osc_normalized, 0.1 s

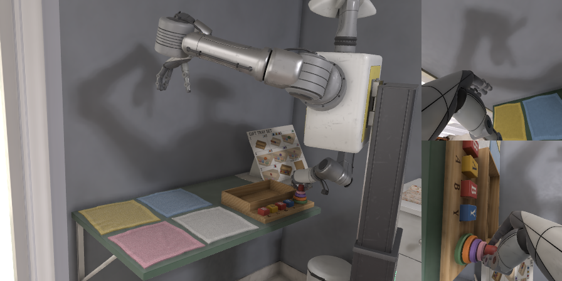R 259 -422 90, 18 -73 -66, 98 21 3, 8, tips 16 33 134, 17 67 135, 7 49 68, -11 47 60. L 674 -16 529, 0 0 -100, -100 0 0, 104, tips 9 10 133, 25 -112 135, 6 -113 135, -11 -113 131. Base. Camera -195 1266 669, 47 -86 -22, -87 -49 4

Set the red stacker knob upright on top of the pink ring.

[0.000, 0.000, 0.000, 0.000, 0.000, 0.000, 1.00, 0.000, -0.005, 0.006, 0.000, 0.000, 0.000, 0.000, 0.000, 0.000, 0.000, 0.000, 0.000, 0.000, 0.000, 0.000, 0.000, 0.000, 0.000, -1.00, 0.000, 0.000, 0.000, 0.000, 0.000, 0.000, 0.000, 0.000, 0.000, 0.000, 0.000, 0.000, 0.000, 0.000, 0.000]
